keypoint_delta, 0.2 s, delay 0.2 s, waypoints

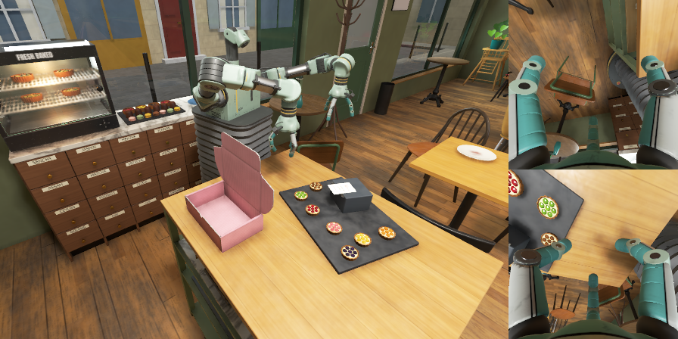R 128 509 949, -1 100 0, -40 0 92, 74, tips 0 -44 147, 39 23 147, -39 22 147. L 415 478 1274, 0 100 0, -62 0 -79, 142, tips 0 82 147, 71 -41 147, -71 -41 147. Base. Camera 687, 0 54 84, 100 0 0

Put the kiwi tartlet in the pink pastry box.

R518532465530500514471500486t500500500i500500500m500500500 L501500501 B500500500
